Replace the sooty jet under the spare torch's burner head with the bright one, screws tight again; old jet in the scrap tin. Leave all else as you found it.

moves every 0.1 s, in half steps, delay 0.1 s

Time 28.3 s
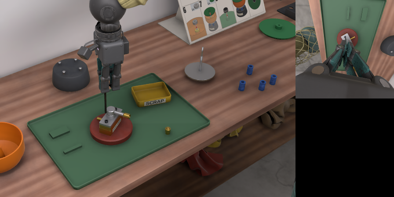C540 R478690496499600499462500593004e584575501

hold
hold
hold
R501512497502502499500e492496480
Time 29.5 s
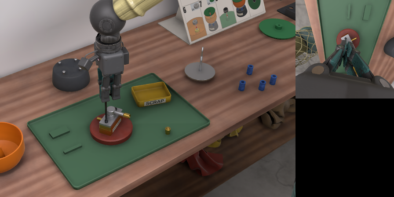C540 R478698496500600500463500593004e579575492

hold
R499502503500476500500
R498502505499450498500
R495504507499422498500e506526569
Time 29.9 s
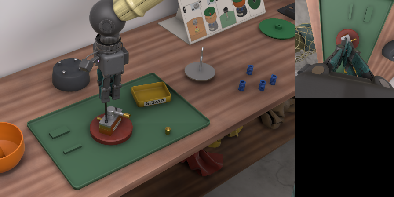C540 R478698496500600500447500585004e580576496

R493504508499400498500e508536586
R492504506498390501500e507544588
R491504505497386499500e507548584
R490504503497386499500e502552578
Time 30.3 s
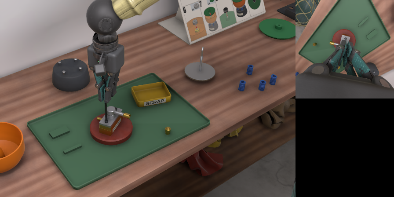C540 R476698497500600501402500521004e581584512

R489504501497388499500e499552572
R490504498497388499500e498554566
R491504496499386498500e497554560
R492504493499388498500e496554554
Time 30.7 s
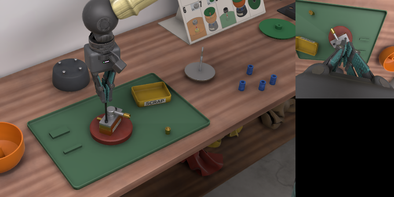C540 R474698497500600501419501441004e581595526

R494504492499388498500e495552547
R495504491497388499500e495550543
R499504489497388499500e496550540
R501504488499386498500e497548538
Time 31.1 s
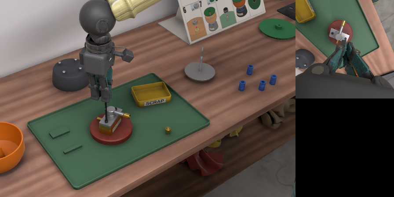C540 R473698495500600501490501401004e580605535

R503504489500386500500e497546533
R506504490499388498500e499546534
R507504492499388498500e500546531
R510504493499386498500e501542529
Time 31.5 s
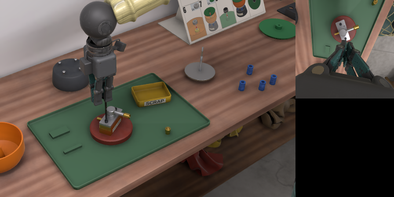C540 R474698493500600501568501427004e580614541

R511504495499388498500e504542529
R513504498499390498500e504542529
R512504501499392498500e505540527
R513504503499392498500e506538524
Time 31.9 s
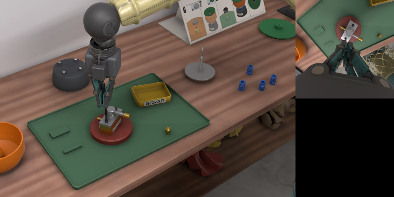C540 R476698492500600501600500501004e581622547

R511504503499394498500e506538524
R510504506499396498500e504536521
R508504507499396498500e504536521
R507504510499396498500e503536519
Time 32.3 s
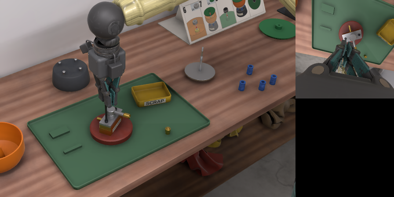C540 R478698493499600500570500571004e583629552

R505504511499398498500e502534517
R503504510502398499500e503532514
R503504510502398499500e502532513
R501504511499404498500e498530510
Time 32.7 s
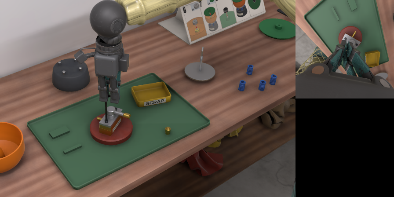C540 R479698495499600501501499600004e583636555

R498504510499420498500e500524509
R498502505500442500500e498516505
R499494503502470499500
R500488500502498499500
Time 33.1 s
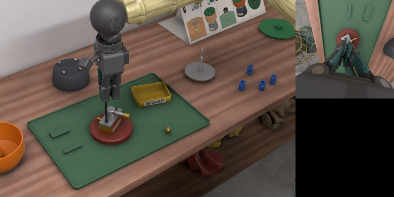C540 R478697496500600500458500591004e583639556

R501490497500528500500
R502496495500554500500e503486496
R503498492500576500500
R502498490500592500500e500476491
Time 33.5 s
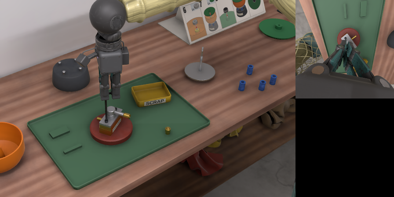C540 R479696495500600500494500600004e583635555

R499498489500600500500e499476489
R497500490500602500500e497472486
R494498492500604500500e496468484
R493498490500604500500e495468482
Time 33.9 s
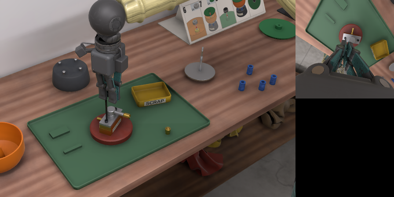C540 R478696493500600500565500576004e583629552

R492498493500606500500e493466479
R490500494501606502500e495466478
R490500498503606501500e495466478
R490500498500606500500e495466478
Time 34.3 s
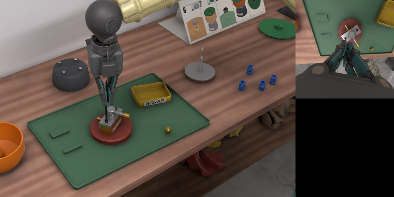C540 R476696492500600501600500506004e582622547

R489498501500608500500e496462475
R490498503500610500500e496464475
R491498505500612500500e498464474
R493500508500610500500e500462473
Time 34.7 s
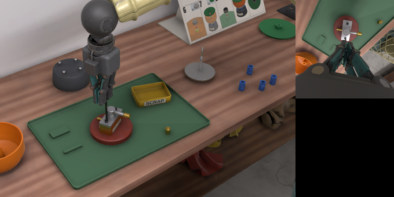C540 R474696493500600500572500430004e581614542

R494500510500610500500e501460472
R497498511502612499500e501458470
R498498510502612499500e501458468
R500498509501612502500e505456466
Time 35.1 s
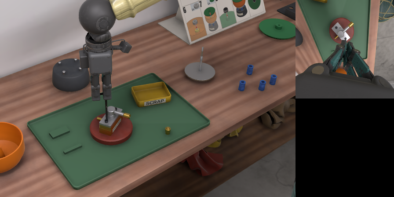C540 R473696495501600500496500400004e581605535

R503498510501612502500e506454463
R506498508500610500500e504454460
R508500507500610500500e505454457
R510500506500612500500e505452453
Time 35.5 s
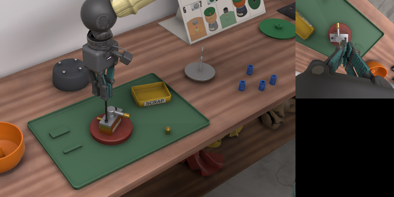C540 R474696497500600500423500436004e582595527

R509498504500612500500e502450447
R510496502500612500500e501452441
R511498499502612499500e500454435
R513500498502610499500e499454428
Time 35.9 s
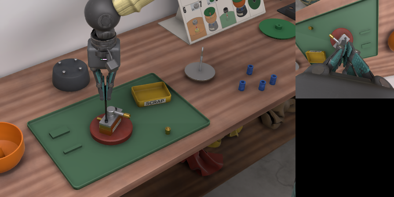C540 R476696498500600500401500516004e582584514

R512498496500610500500e496456423
R510498493500612500500e494460418
R507498492500600500500e492468423
R504500494502576499500e493478438
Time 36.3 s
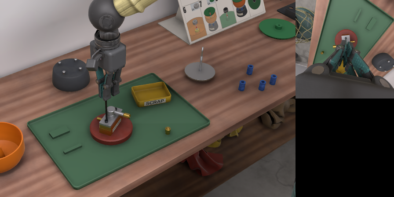C540 R478696496500600500444500583004e581576497

R503502496502548499500
R502504499500520500500
R502508499
R500510500500500500500
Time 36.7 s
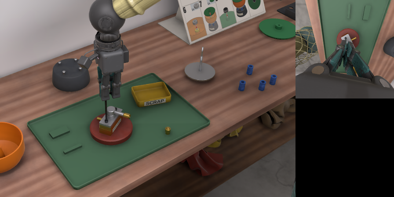C540 R479697496500600500463500593004e580574492

R500508500
hold
hold
R499502503500476500500
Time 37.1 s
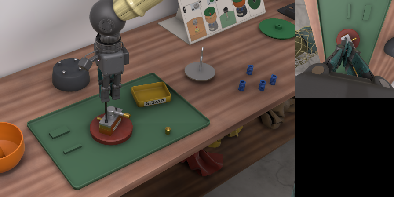C540 R479698496500600500463500593004e579574492

R497504504500448500500e503516546
R495504507499420498500
R493504508499400498500e506536582
R492504506497390499500e507544588
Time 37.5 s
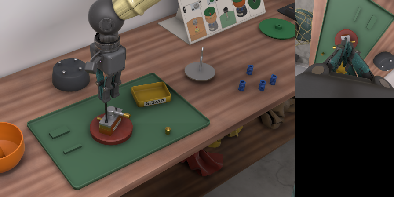C540 R477697497500600501420500560004e581579504

R491504505498388501500e505548583
R489504501498386501500e502550578
R488504499499386498500e498554571
R489504497499386498500e497554564
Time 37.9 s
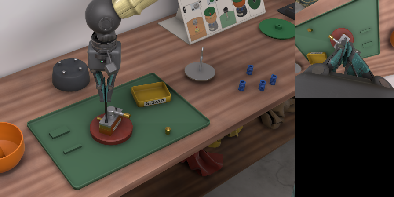C540 R475697498500600501402500480004e582589520

R491504496497388499500e496554558
R492504493497388499500e496554554
R494504492499386498500e493554548
R495504491499386498500e493552544
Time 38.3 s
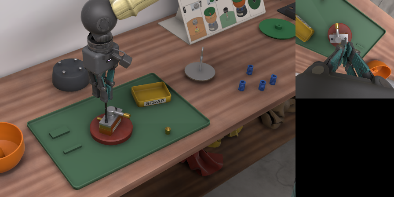C540 R473697496500600501450501413004e581600531

R499504489499388498500e495548539
R501504488500388500500e496548536
R503504489499386498500e497546533
R504504491499386498500e499546532
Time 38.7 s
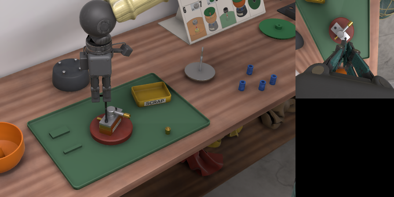C540 R473697494500600501532501405004e580609539

R507504492499388498500e499544530
R510504493499388498500e501542529
R511504495499386498500e501542529
R512504496499388498500e503540528
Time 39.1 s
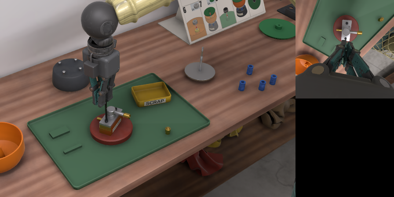C540 R475697492500600501592500461004e581618545

R511504499499392498500e504538525
R513504503499392498500e506538524
R511504503499392498500e506540524
R510504506499394498500e505538522
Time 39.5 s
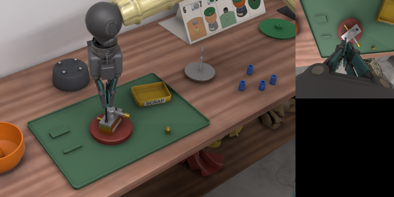C540 R477697492500600501592500540004e582626550

R508504507499396498500e503534519
R506504508500398500500e506534520
R505504509500398500500e505534518
R504504512499396498500e500532513
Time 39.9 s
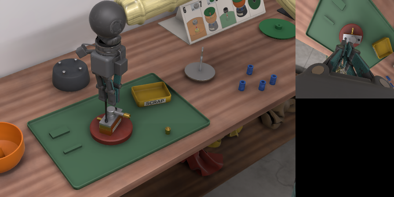C540 R479697494499600500538500592004e583633554

R501504511499398498500e500534513
R500504509500404500500e502530513
R499504507500420500500e499522507
R498502505500442500500
